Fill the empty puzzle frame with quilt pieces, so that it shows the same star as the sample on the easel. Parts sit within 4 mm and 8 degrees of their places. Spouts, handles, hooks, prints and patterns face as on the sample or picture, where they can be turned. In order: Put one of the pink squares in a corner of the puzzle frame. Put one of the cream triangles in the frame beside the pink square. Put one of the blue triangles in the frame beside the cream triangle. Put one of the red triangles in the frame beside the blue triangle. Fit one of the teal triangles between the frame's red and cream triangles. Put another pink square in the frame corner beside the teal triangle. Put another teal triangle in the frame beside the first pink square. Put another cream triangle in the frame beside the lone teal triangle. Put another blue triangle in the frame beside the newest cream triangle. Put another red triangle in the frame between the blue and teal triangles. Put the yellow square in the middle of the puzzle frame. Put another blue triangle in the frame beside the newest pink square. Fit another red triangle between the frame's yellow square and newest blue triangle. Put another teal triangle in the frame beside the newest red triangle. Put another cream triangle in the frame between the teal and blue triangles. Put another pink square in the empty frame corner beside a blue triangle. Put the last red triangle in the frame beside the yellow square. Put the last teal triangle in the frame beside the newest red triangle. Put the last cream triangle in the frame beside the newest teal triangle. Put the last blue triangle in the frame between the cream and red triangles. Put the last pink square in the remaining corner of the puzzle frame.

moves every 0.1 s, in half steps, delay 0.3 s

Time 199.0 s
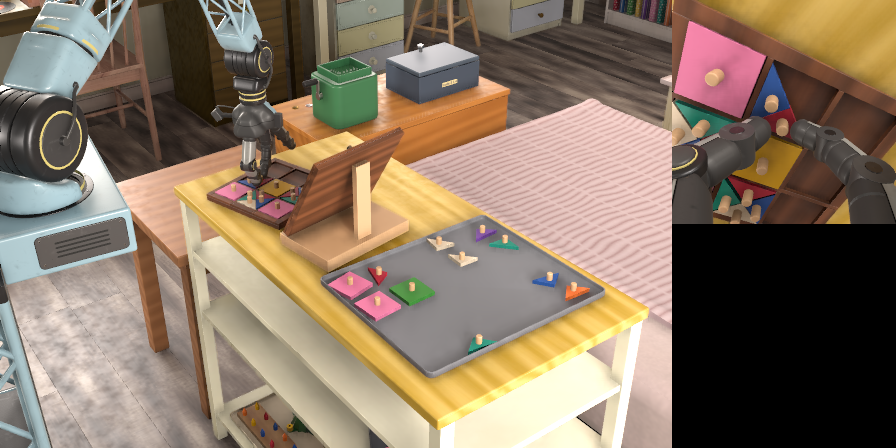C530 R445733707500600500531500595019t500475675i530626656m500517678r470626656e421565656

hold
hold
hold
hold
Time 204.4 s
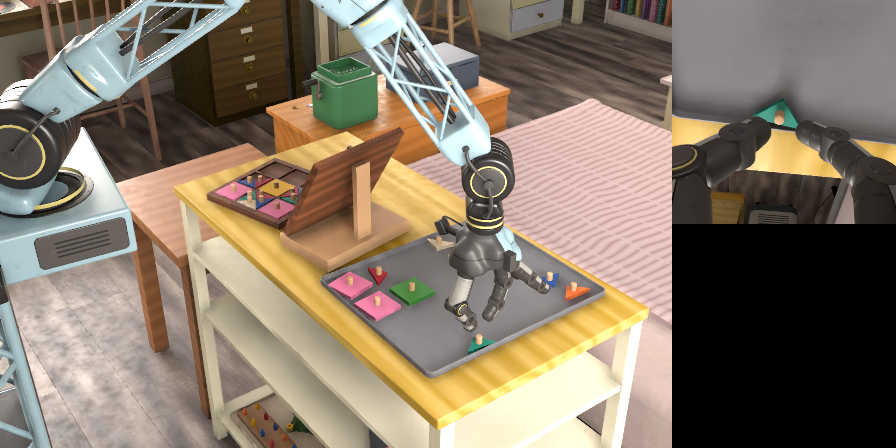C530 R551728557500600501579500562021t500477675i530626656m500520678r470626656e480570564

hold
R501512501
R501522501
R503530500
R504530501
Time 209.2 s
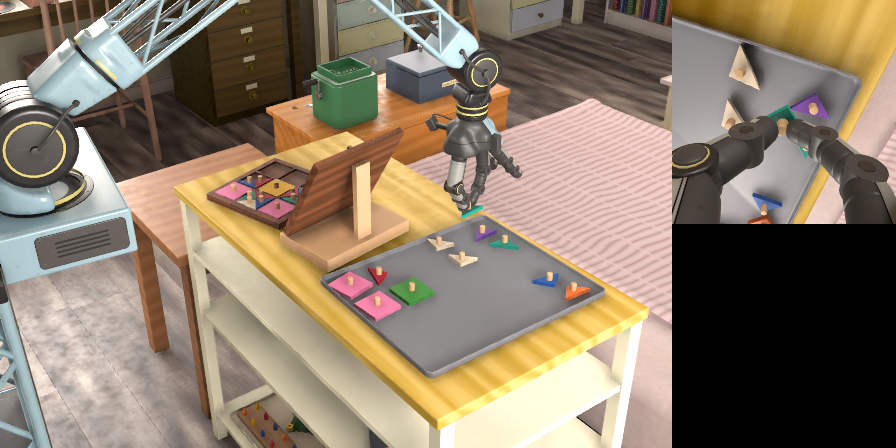C530 R556717645500600500565500576006t500483677i530626656m500512679r470626656e474577611

R441506596501450499500
R431502592500448500500
R424500585500448500500
R415500576500448500500
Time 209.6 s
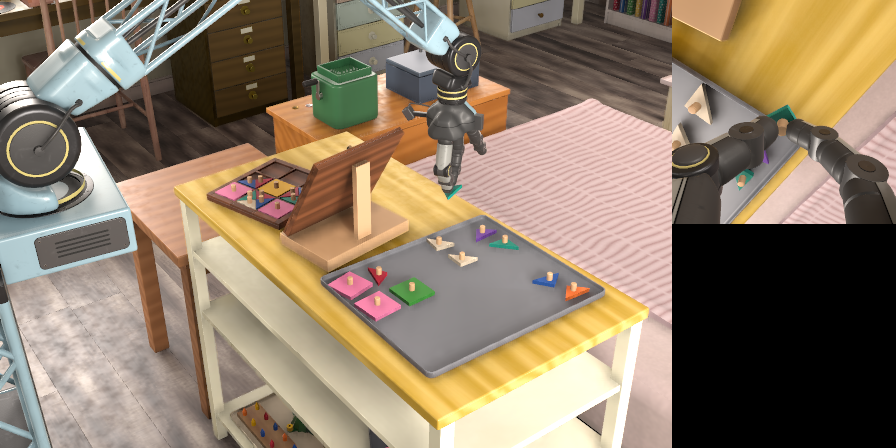C530 R548718667500600500537500593006t500483677i530626656m500512679r470626656e472579620

R409498568500448500500
R405498564500448503500
R402498558500448503500e455460518
R398500551500448500500e454458516
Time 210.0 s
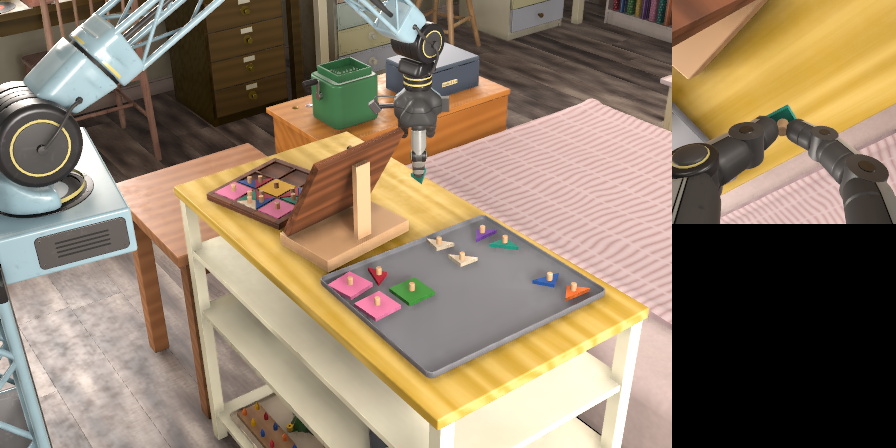C530 R532718684501600500500500600006t500483677i530626656m500512679r470626656e466576626

R393504544500448500500e456460513
R393506539499450501500e459462508
R392508534499452501500
R392510532500454500500
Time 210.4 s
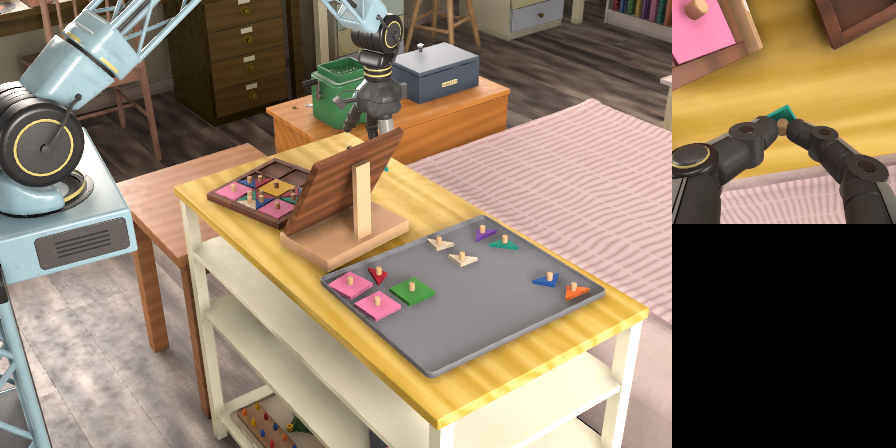C530 R511717696500600500463500593006t500483677i530626656m500512679r470626656e459571630

R390512530501454501500
R392516529500458503500
R392516529499464501500
R392518529499472501500
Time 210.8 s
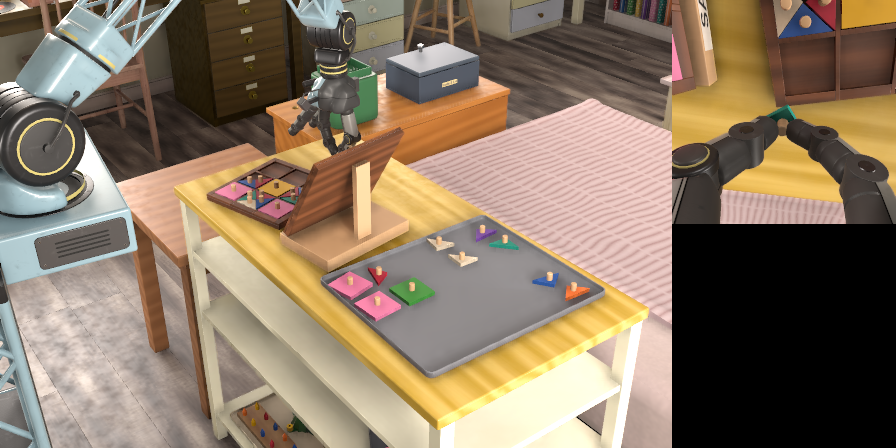C530 R488718704501600500433500574006t500483677i530626656m500512679r470626656e451566633

R393518527500480500500
R406522523500488500500
R420522520500492500500
R441522515
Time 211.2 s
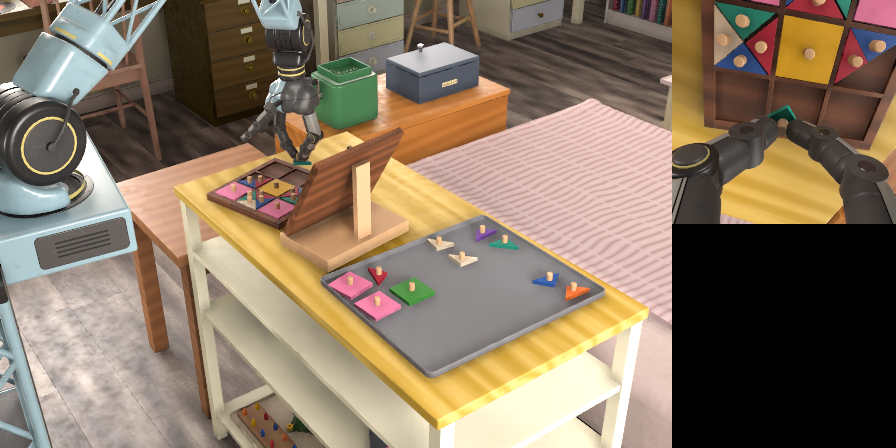C530 R464720709500600500415500553006t500483677i530626656m500512679r470626656e444564638

R461522509
R479518505500500503500
R494512503
hold
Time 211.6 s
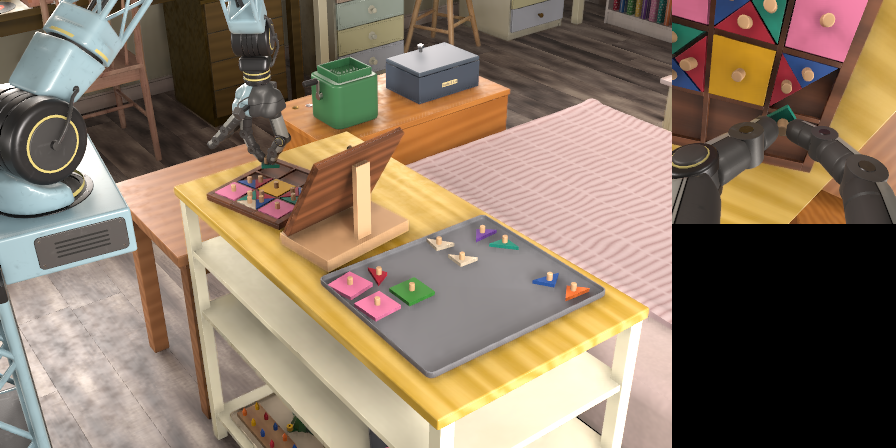C530 R447724713501600500412501547006t500483677i530626656m500512679r470626656e436564645

hold
R501502501
hold
R501504501
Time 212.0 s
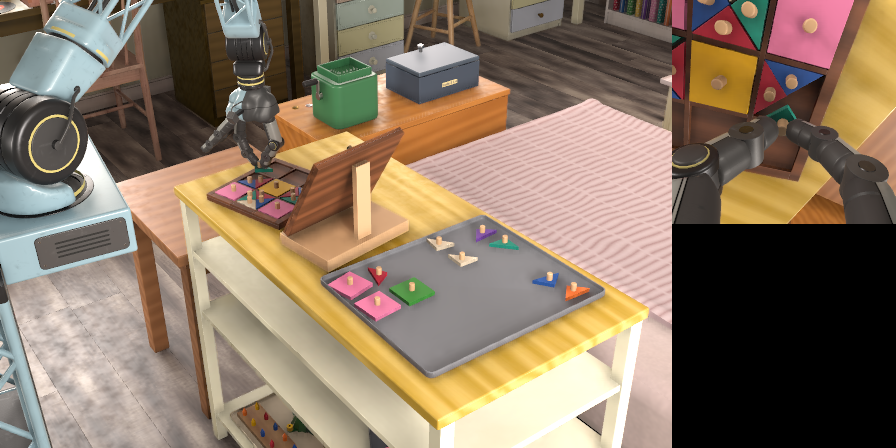C530 R444726714500600500412500547006t500483677i530626656m500512679r470626656e436565647

R501512501499500499500
R501520501
R501522501497500497500
R501520501
R500518500
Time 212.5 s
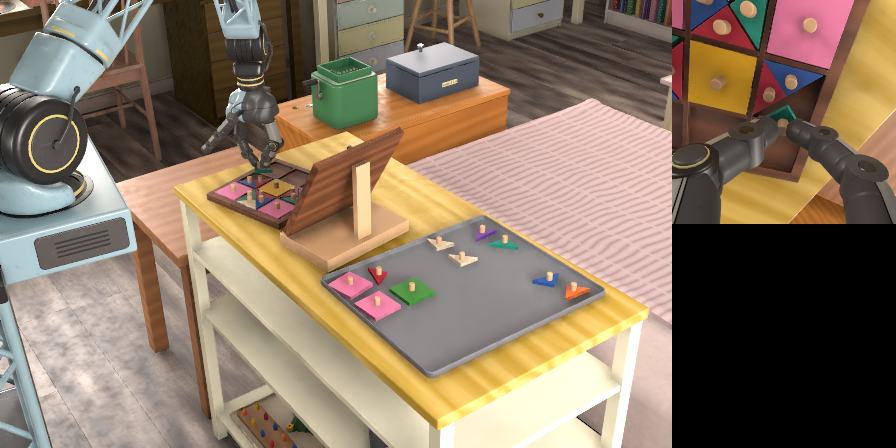C530 R444728714500600499412501547006t500483677i530626656m500512679r470626656e436565647

R501518499
R503516500
R503512503
R504508501501500501500
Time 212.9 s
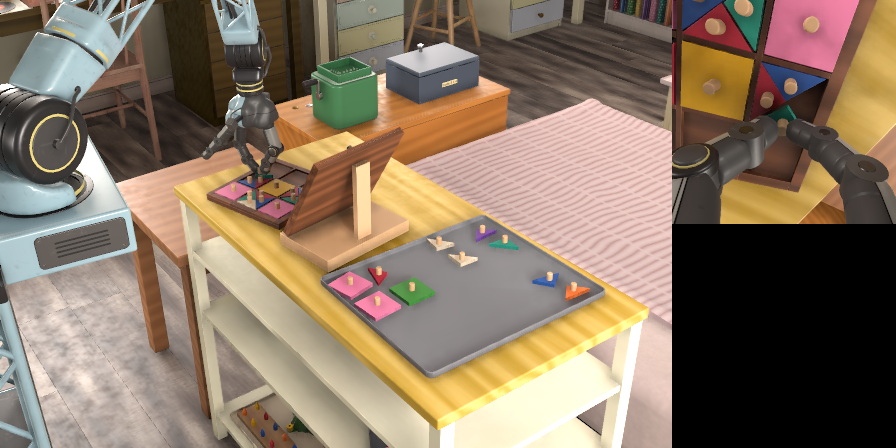C530 R444731714501600498412502547006t500483677i530626656m500512679r470626656e435568650

R506506500503500503500
R506504500503500503500
hold
hold
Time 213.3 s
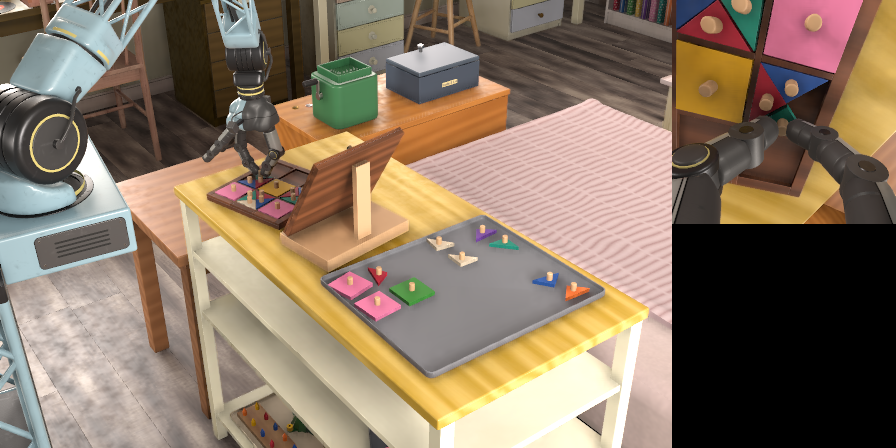C530 R444733714501600499412501547006t500483677i530626656m500512679r470626656e435569651

hold
Rt500487499m500508500
Rt500489498m500507499
Rt500490497m500507499
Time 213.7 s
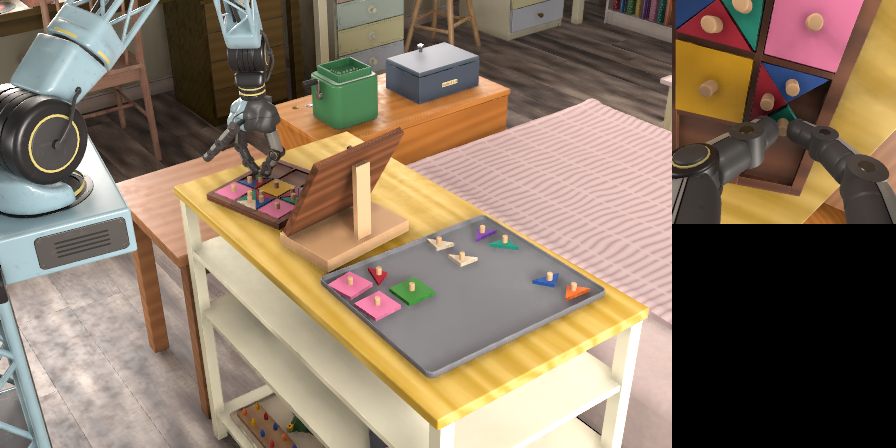C530 R444733714500600500412500547006t500483677i530626656m500512679r470626656e437569650

Rt500495499m500506500
Rt500501500m500503500
Rt500503501m500501500
Rt500504501
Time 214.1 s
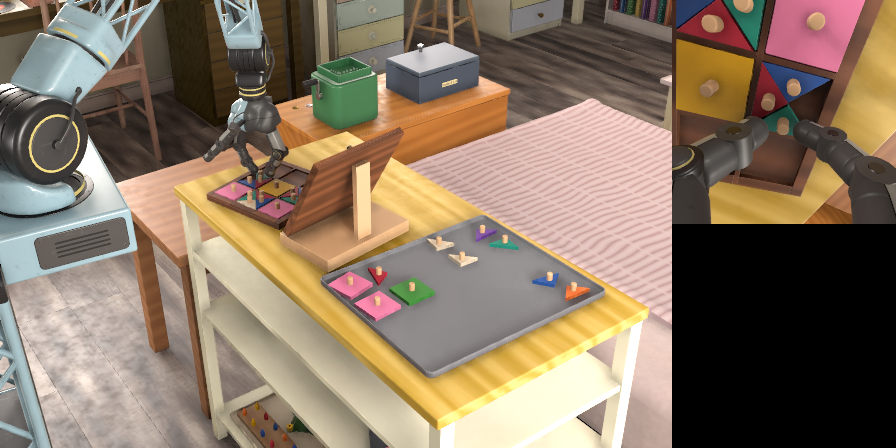C530 R444733714500600500412500547022t500474675i530626656m500519678r470626656e437569650

hold
Rt500502500
hold
hold
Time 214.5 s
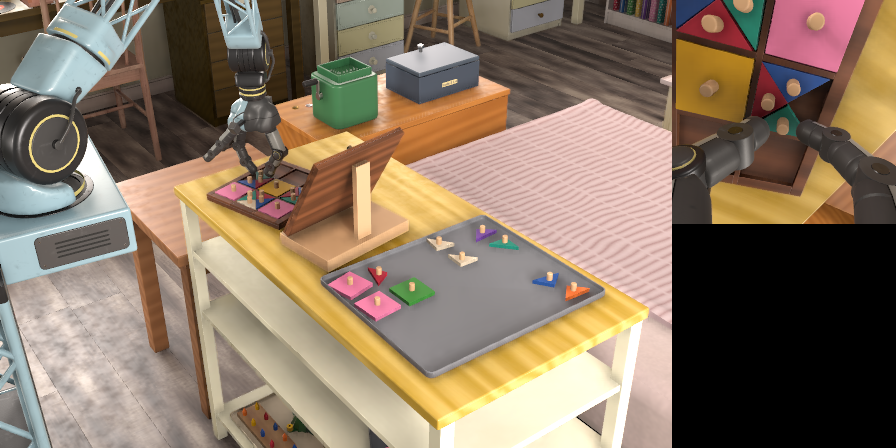C530 R444733714500600500412500547021t500476676i530626656m500521679r470626656e437569650

R501500501
R501494501
R503482500
R504472499
R511466497
R523466497
R549466492500504500500
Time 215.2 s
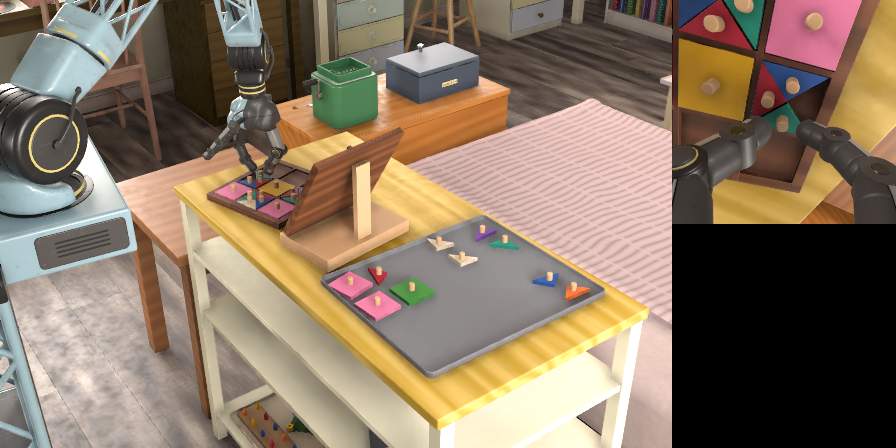C530 R444731714500600500412500547021t500477676i530626656m500521679r470626656e436568649

R575466486500510500500
R594470480499520501500
R604474481499532501500
R606480483500544500500
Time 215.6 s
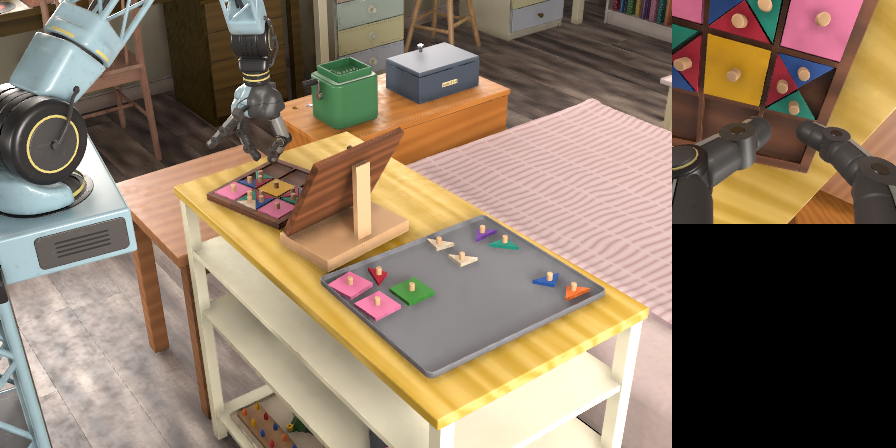C530 R449723713500600500412500548021t500477676i530626656m500521679r470626656e438563644

R602486481500552500500
R593492484500556500500
R587496484500558500500
R579500487500558500500
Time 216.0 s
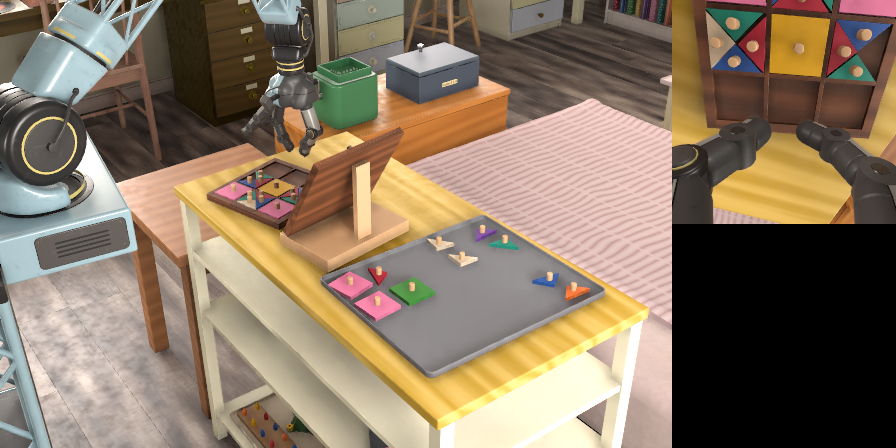C530 R469717709500600500425500566021t500477676i530626656m500521679r470626656e445563637

R578504489500558500500
R576506487501556499500e499504507
R575508486501556499500
R570510485500556500500
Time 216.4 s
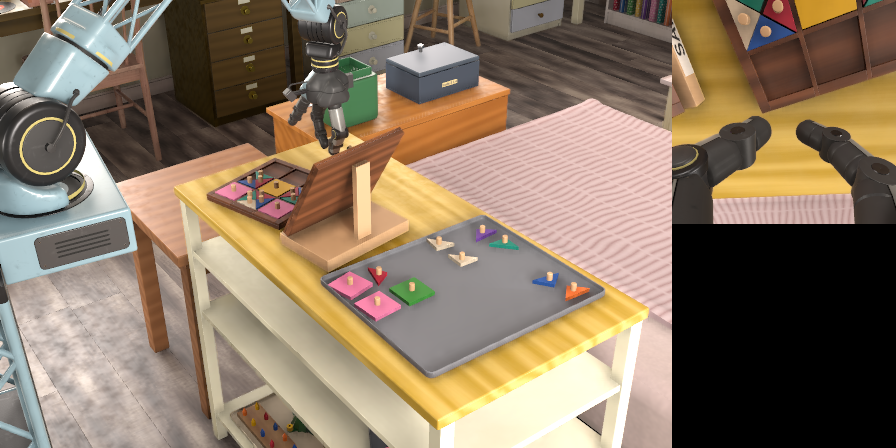C530 R487715706499600500458500591021t500477676i530626656m500521679r470626656e449565636

R572512483500556500500
R570512482500558500500
R568510479500558500500
R566510475501556499500
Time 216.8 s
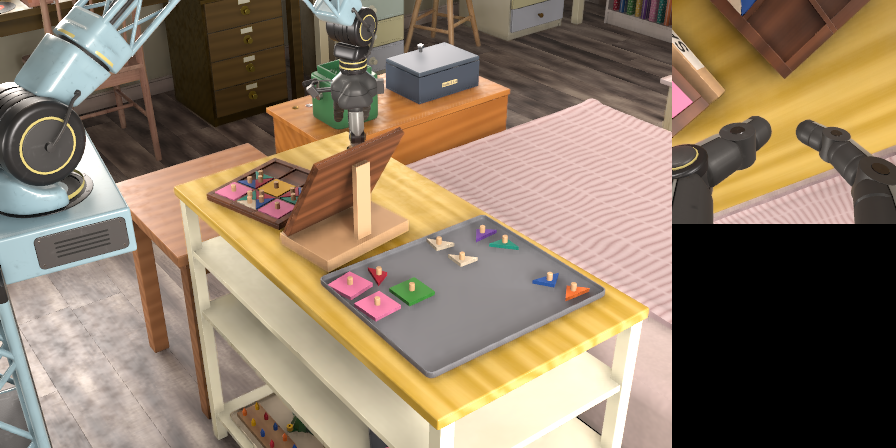C530 R502716703499600500498500600021t500477676i530626656m500521679r470626656e451570638

R565510471501556499500
R563508466500556500500
R562506465500556500500
R562506462499556499500
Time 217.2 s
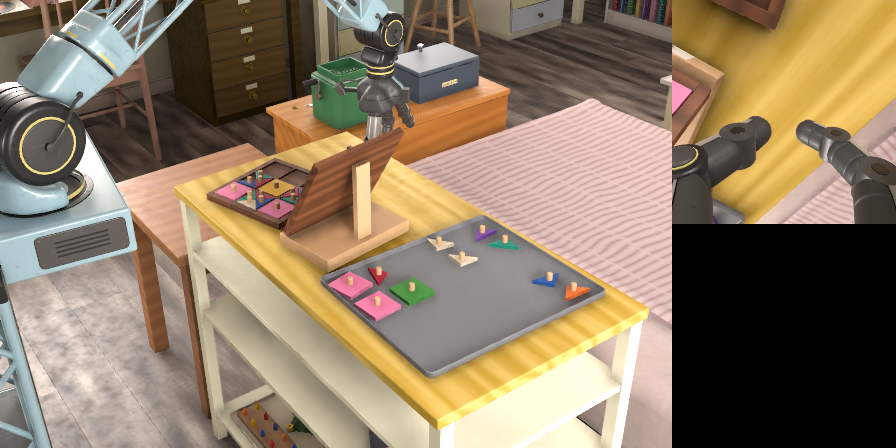C530 R516718699499600500539500592021t500477676i530626656m500521679r470626656e455575639

R559504457500558500500
R556502454500558500500
R556504448500556500500
R551506447500556500500
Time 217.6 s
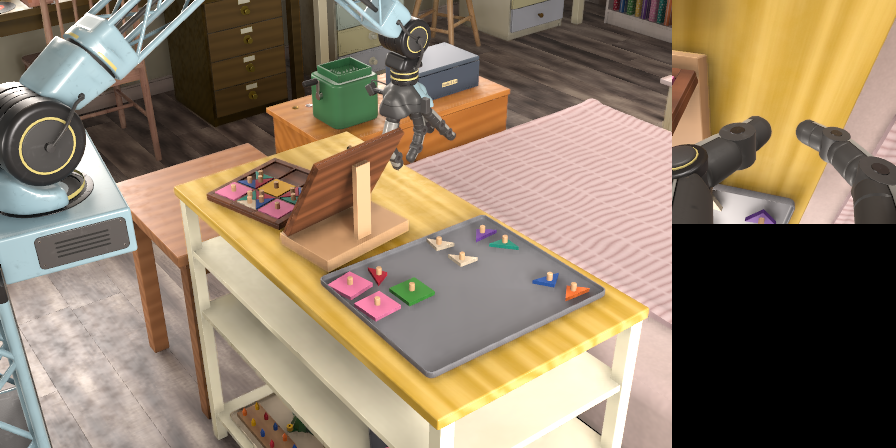C530 R529719691500600500573500568021t500477676i530626656m500521679r470626656e458579638

R547506443500556500500
R541508434500556500500
R537510427500556500500
R527516417500558500500
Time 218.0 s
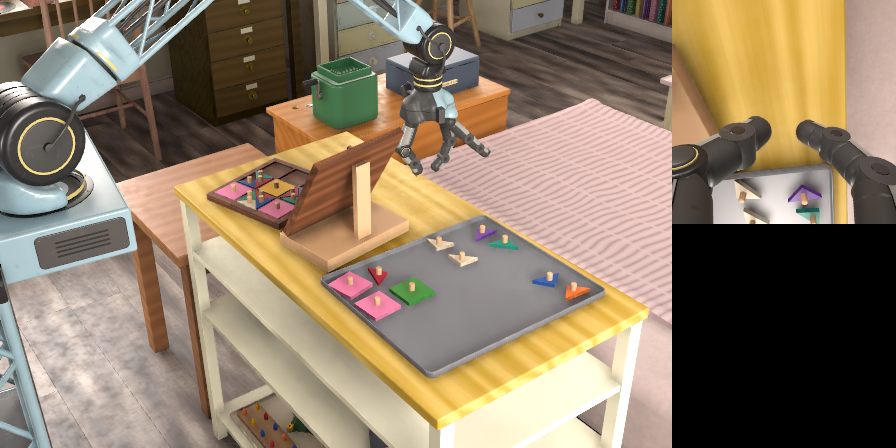C530 R540719681499600500594501533021t500477676i530626656m500521679r470626656e461581637

R515520409500556500500
R500522402499548499500
R488524400499538499500e490462476
R480524408500526500500e490462476
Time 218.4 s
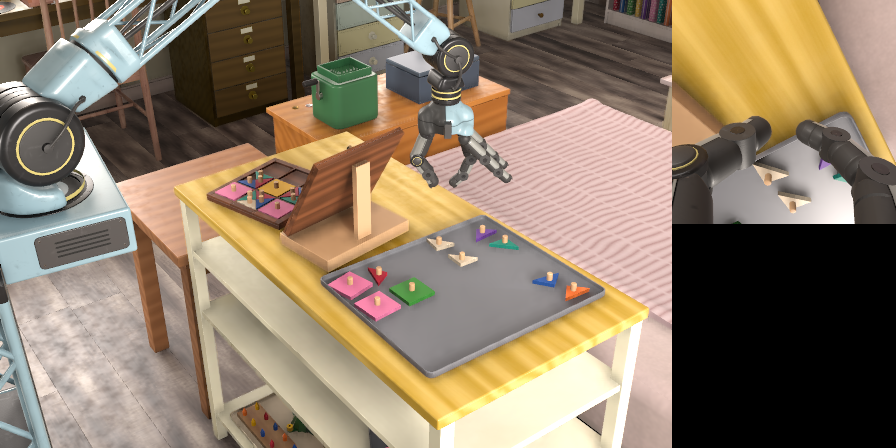C530 R547720666499600500600501492021t500477676i530626656m500521679r470626656e464581633

R476524424500514500500e492464473
R481524445500506500500
R484524465
R494520483499500501500
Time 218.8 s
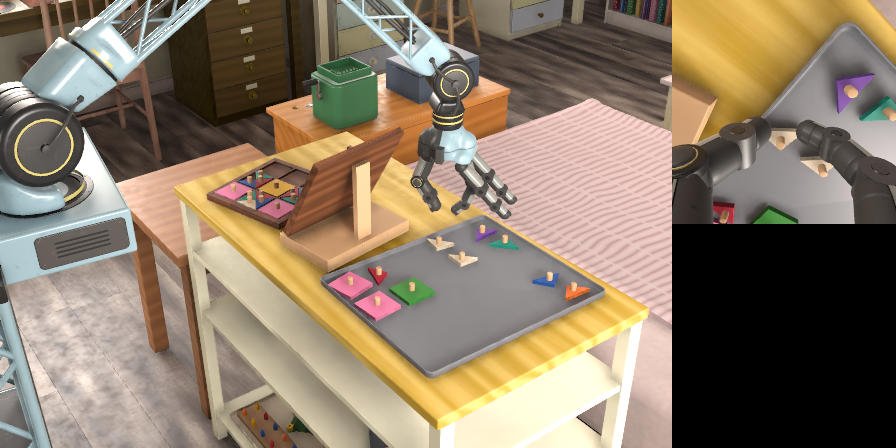C530 R545724645500600500593500463021t500477676i530626656m500521679r470626656e464577629

R499514496
hold
hold
hold
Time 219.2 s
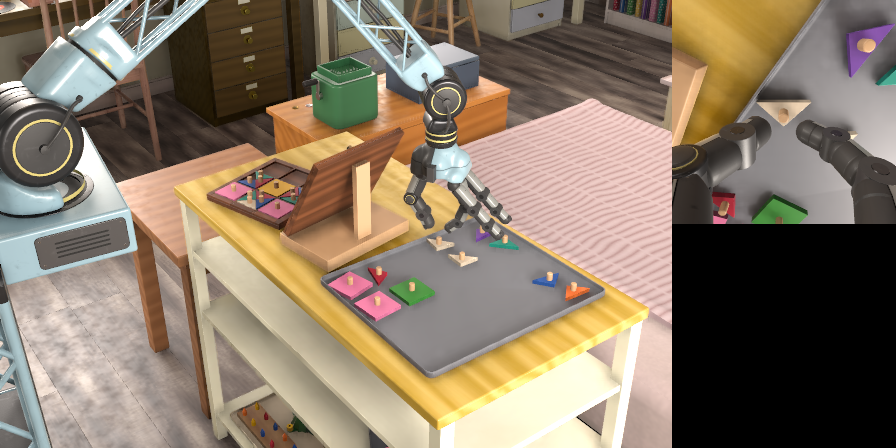C530 R541728637500600501592500461021t500477676i530626656m500521679r470626656e465575625

R504512501
R506520500
R506528500
R503530500
R501526501
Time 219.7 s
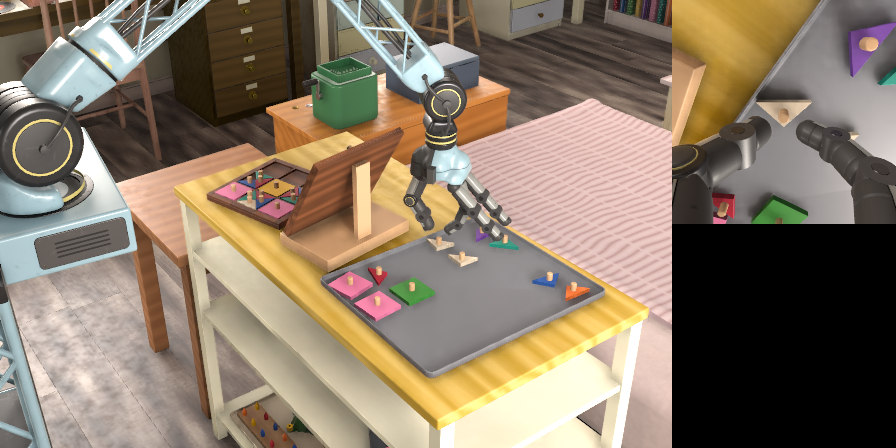C530 R541729637500600500592500461021t500477676i530626656m500521679r470626656e466576626

R501518501
R503510500
hold
hold
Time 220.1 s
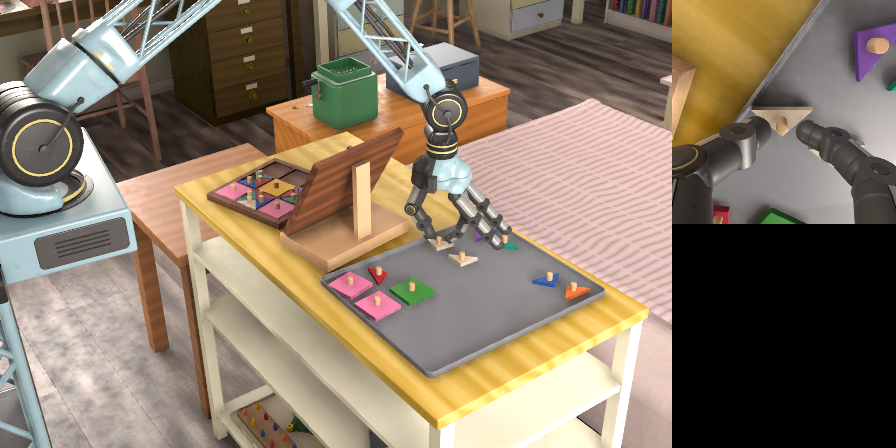C530 R542734637500600500592500461021t500477676i530626656m500521679r470626656e468579626

R501504501
Rt500507500m500492500
hold
Rm500491499
hold
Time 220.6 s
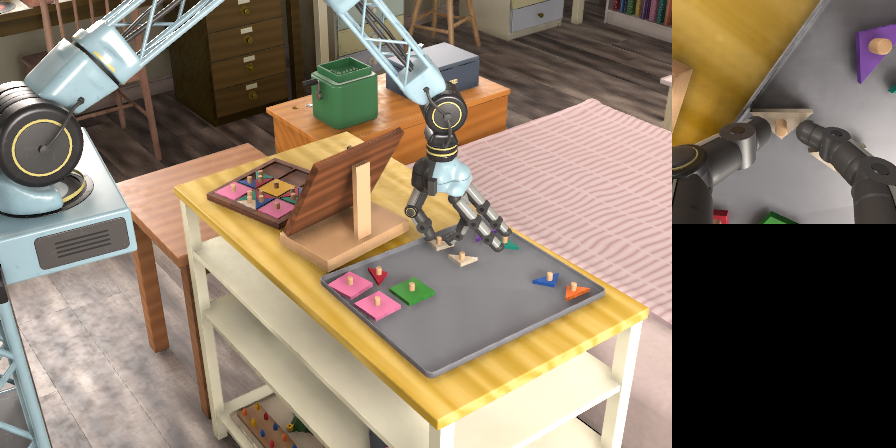C530 R542735637500600500592500461020t500477676i530626656m500521679r470626656e468580626

Rm500494499
Rt500503499m500492498
Rt500504499m500490498
Rt500505498m500489497
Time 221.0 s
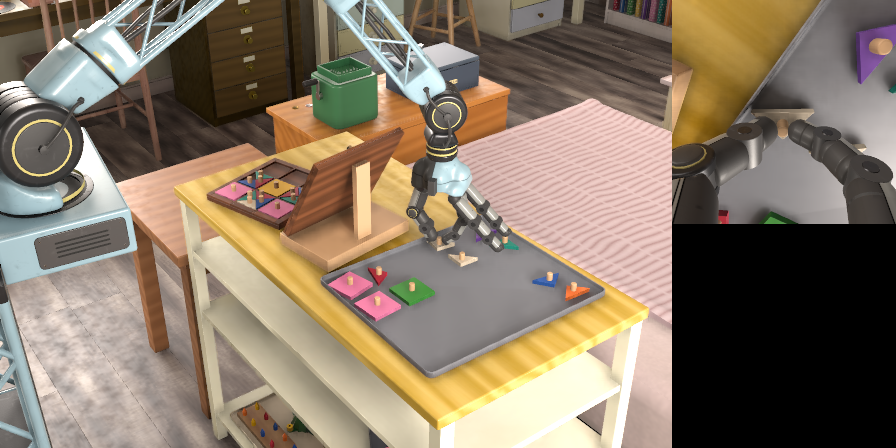C530 R542735637500600500592500461008t500482676i530626656m500513679r470626656e468580626

Rt500506498m500488496
Rt500507497m500488494
hold
hold
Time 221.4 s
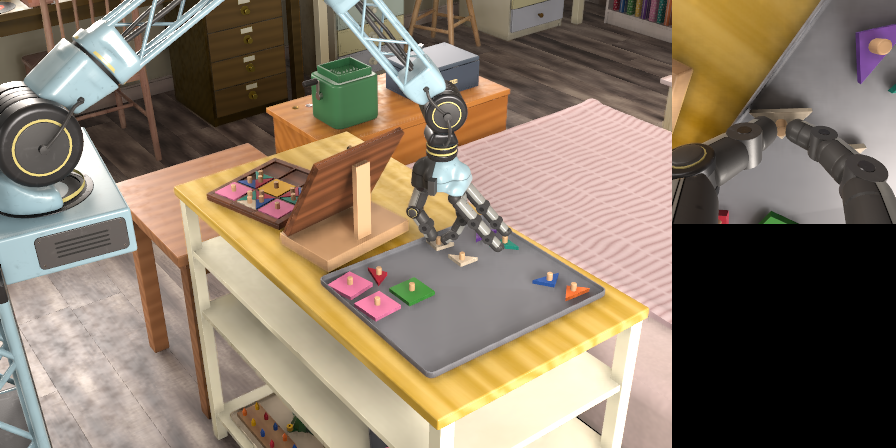C530 R542735637500600500592500461006t500482676i530626656m500511679r470626656e468580626

hold
R503500500
R503494500
R501480501
R503466503
R507452513
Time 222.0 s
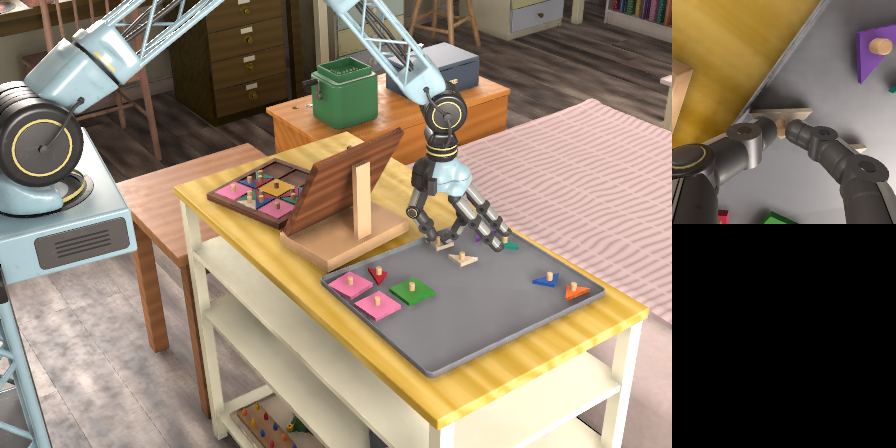C530 R542735637500600500592500461006t500482676i530626656m500511678r470626656e468580626

R515446525
R522442549500496500500
R527438570500494500500
R523444589499490501500
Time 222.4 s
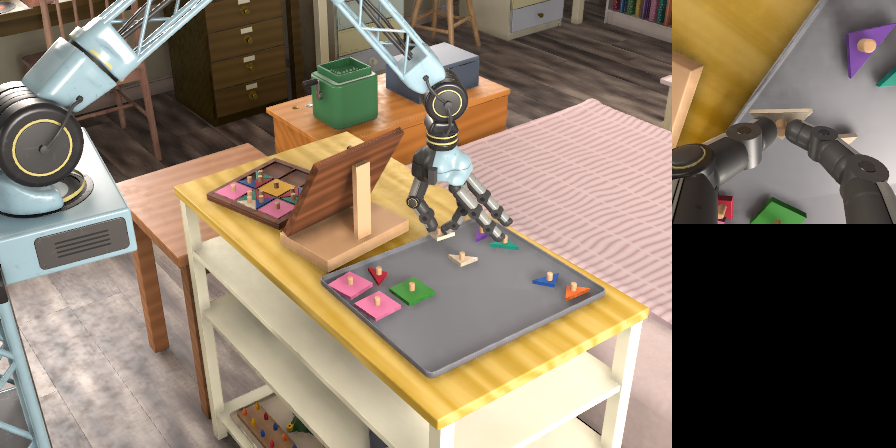C530 R542728637500600500592500461006t500482676i530626656m500511678r470626656e466576625

R514454597499484501500
R498472603500478500500
R481482601500474500500
R458496598500472500500
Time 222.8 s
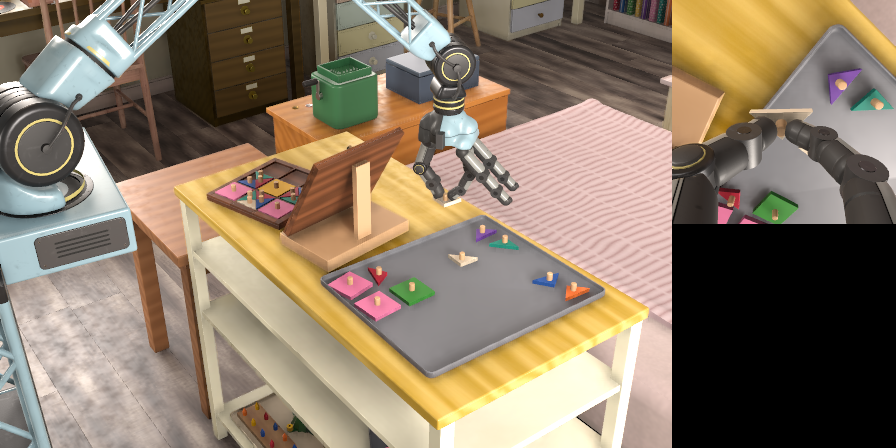C530 R546715650500600500593500464006t500482676i530626656m500511678r470626656e461574629

R442506592500470500500
R425514581500468500500
R415516571500468500500
R406518562500466500500e444464524
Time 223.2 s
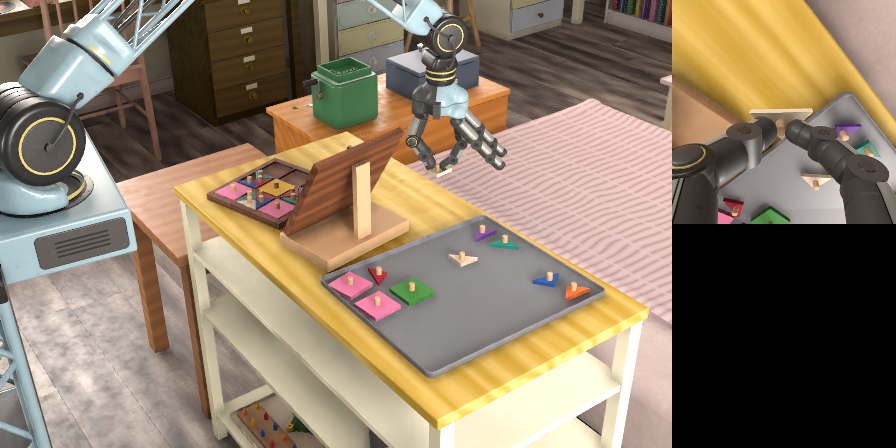C530 R542710671500600500598500481006t500482676i530626656m500511678r470626656e457575636

R402520555501466501500e444462518
R399518547500464500500
R397514540500464500500
R395514537500466500500
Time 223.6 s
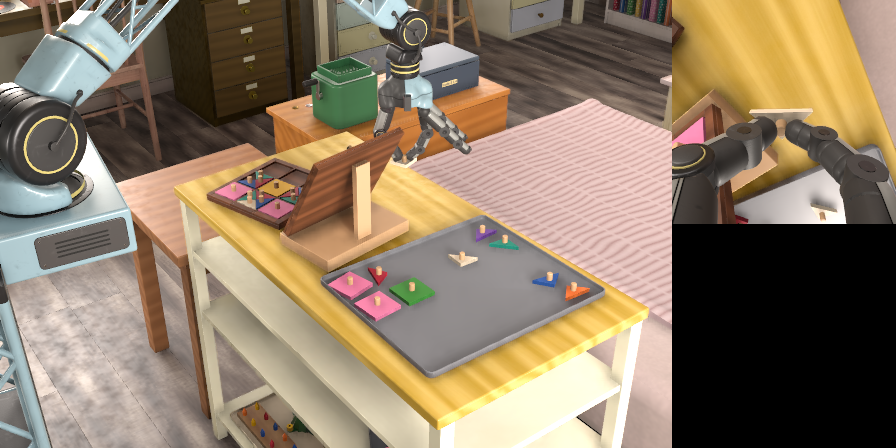C530 R525712686500600500600500505006t500482676i530626656m500511678r470626656e448572642

R395512534501466501500
R393514533500466503500
R394512532499466501500
R393514530499468501500
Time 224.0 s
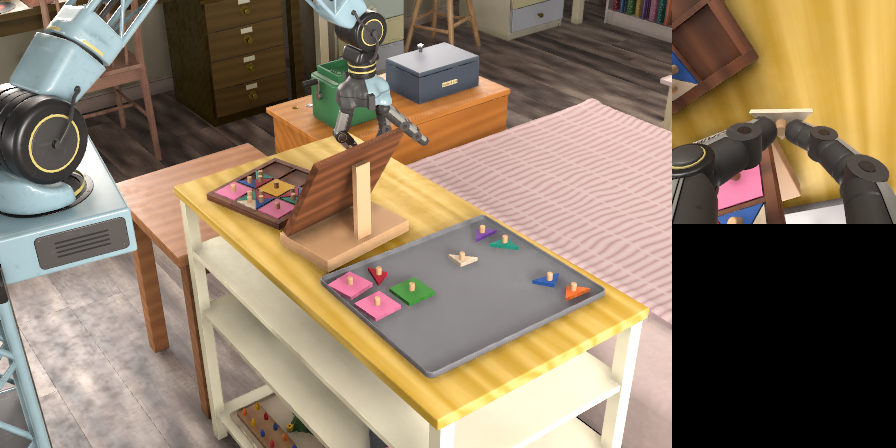C530 R503715695501600500595499530006t500482676i530626656m500511678r470626656e438566645

R392514532500470500500
R393516530500472500500
R394520532499474501500
R396522533500480503500
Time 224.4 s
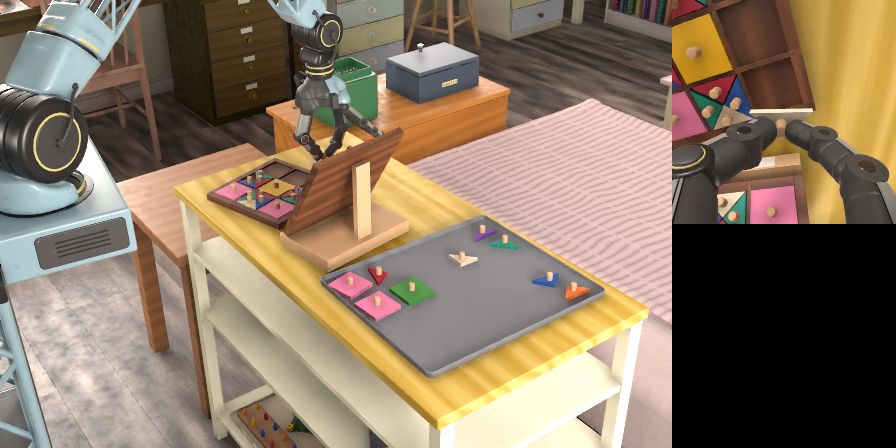C530 R480717701500600500585500552006t500482676i530626656m500511678r470626656e429561647

R399522533500484503500
R409522528500490500500
R423522525
R444524518
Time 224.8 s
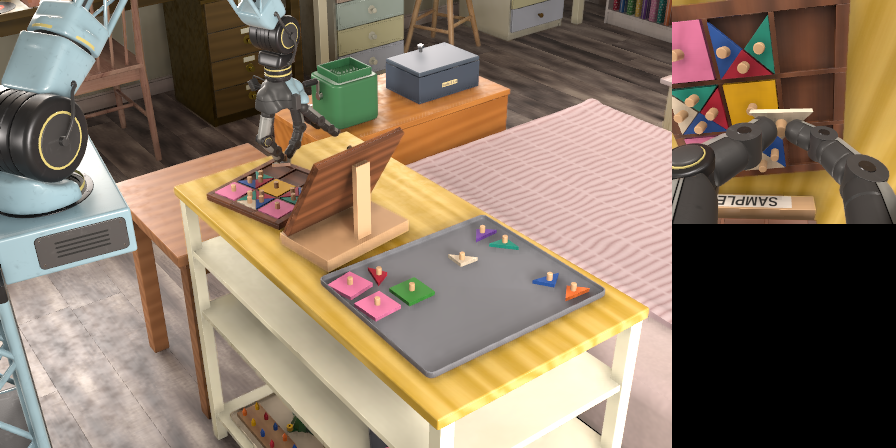C530 R458720707500600500574500567006t500482676i530626656m500511678r470626656e420559651

R463522515500500503500
R482516507
R494510503
R500506500
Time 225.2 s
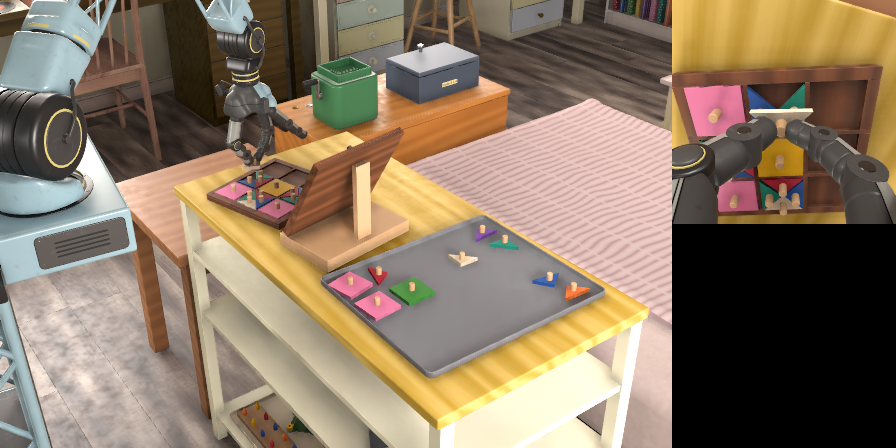C530 R441724712501600500571500571006t500482676i530626656m500511678r470626656e411560656

hold
hold
hold
R504512501
